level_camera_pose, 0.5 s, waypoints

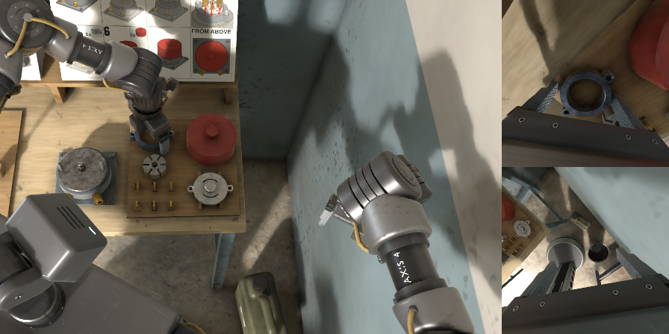R 276 869 291, 0 100 0, 89 0 -45, 110. L -126 1193 647, 0 100 0, 63 0 -78, 98. Camera 1210, 9 90 43, 99 -10 0
R569717323500600500589500455110 L468798412500600500563500422098

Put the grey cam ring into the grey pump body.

R569717323500600500590500455110 L468798412501600500564500423074
